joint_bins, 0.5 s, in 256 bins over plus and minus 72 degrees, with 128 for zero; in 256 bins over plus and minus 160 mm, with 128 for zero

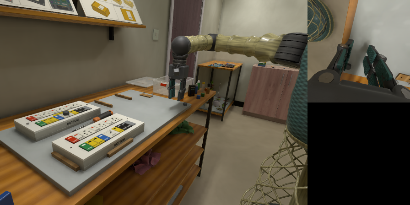R joints 104 85 75 132 90 88 4, 503 -410 874, 0 0 -100, 68 -73 0, 35. Torso joints 564. Base. Camera 841 389 1138, -26 -91 -34, -97 25 5

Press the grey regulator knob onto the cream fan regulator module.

127 151 124 137 121 129 115 81 128 128 128 128
